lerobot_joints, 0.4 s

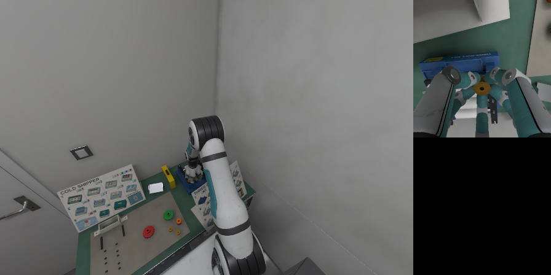R joints 13 40 107 -1 29 -42, 570 -123 212, 6 -3 -100, 87 49 4, 19, tips 0 -18 145, 17 -6 146, 10 14 146, -10 14 146, -17 -5 146. Torso joints 872. Base. Camera 16 138 1033, 67 -44 -60, -55 -83 0
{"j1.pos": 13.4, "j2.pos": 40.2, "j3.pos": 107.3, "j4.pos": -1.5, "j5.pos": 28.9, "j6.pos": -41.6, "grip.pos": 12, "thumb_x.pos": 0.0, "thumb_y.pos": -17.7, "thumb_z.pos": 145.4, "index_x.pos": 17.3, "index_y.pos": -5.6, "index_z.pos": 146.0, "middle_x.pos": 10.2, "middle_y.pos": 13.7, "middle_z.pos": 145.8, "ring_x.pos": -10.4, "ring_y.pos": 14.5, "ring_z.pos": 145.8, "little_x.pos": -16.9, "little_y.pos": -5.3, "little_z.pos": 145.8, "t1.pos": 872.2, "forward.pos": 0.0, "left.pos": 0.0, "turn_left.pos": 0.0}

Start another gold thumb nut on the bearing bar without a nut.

{"j1.pos": 22.2, "j2.pos": 48.7, "j3.pos": 95.1, "j4.pos": 2.0, "j5.pos": 32.4, "j6.pos": -71.3, "grip.pos": 3, "thumb_x.pos": 0.0, "thumb_y.pos": -6.4, "thumb_z.pos": 139.8, "index_x.pos": 0.2, "index_y.pos": 0.2, "index_z.pos": 135.5, "middle_x.pos": 0.3, "middle_y.pos": 2.6, "middle_z.pos": 137.8, "ring_x.pos": 1.1, "ring_y.pos": 1.1, "ring_z.pos": 135.8, "little_x.pos": -0.1, "little_y.pos": -2.1, "little_z.pos": 135.9, "t1.pos": 872.2, "forward.pos": 0.0, "left.pos": 0.1, "turn_left.pos": 0.0}
